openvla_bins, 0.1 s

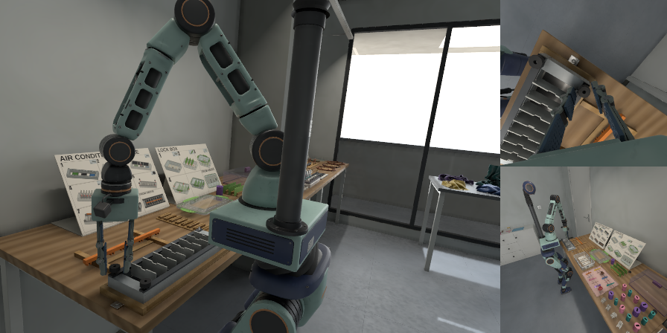R -328 236 676, -10 98 17, -92 -3 -38, 36. Base. Camera 1211, 8 -98 -17

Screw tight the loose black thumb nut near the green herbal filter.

128 128 128 133 83 122 67 128 128 128
